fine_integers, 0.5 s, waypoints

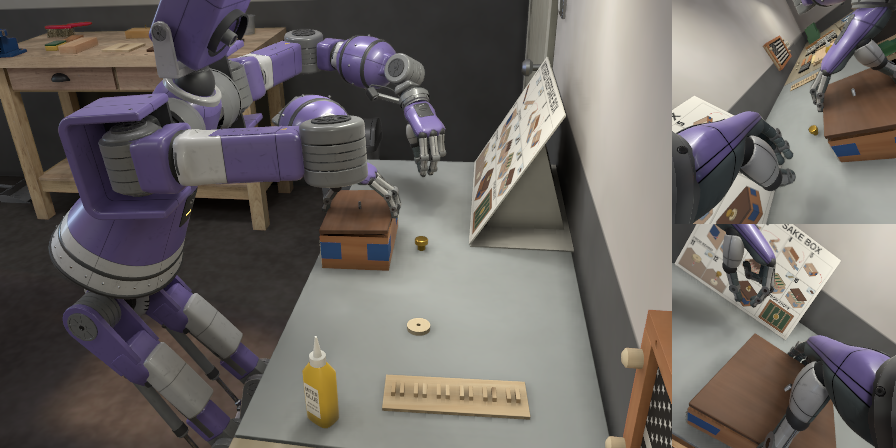R 365 91 943, 3 4 -100, 100 2 3, 96, tips 16 -24 117, 22 116 118, 4 116 119, -12 117 116. L 477 239 973, 8 -15 -99, -49 85 -17, 14, tips 15 -32 125, 24 -61 125, 7 -61 125, -10 -40 66. Base. Camera 587 -1032 1507, -21 86 -46, 98 21 -6
36502,9099,94285,-21889,-22401,-794,9600,1613,-2374,11671,2151,11631,11823,434,11624,11935,-1218,11659,11623,47704,23883,97266,-7964,29874,-2569,1399,1480,-3245,12457,2428,-6148,12506,686,-6141,12500,-977,-4008,6606,0,0,0

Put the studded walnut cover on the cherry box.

36283,9050,94096,-21654,-22341,-409,9600,1275,-1270,12073,2062,9858,12412,461,10760,12140,-1155,11374,11721,47674,23875,97282,-7963,29870,-2573,1401,1477,-3252,12457,2427,-6152,12505,684,-6146,12498,-975,-4008,6615,-2,1,0
